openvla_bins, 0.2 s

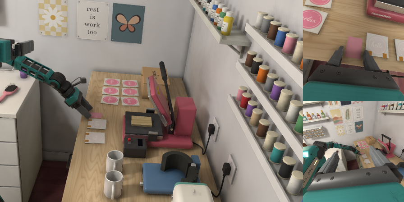R -371 -150 912, 9 -28 96, 99 10 -7, 94. L -300 50 1645, 60 68 42, 6 48 -88, 60. Camera 869, 11 -88 -47

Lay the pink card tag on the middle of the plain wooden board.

128 128 128 128 128 128 255 128 129 129 128 130 127 131
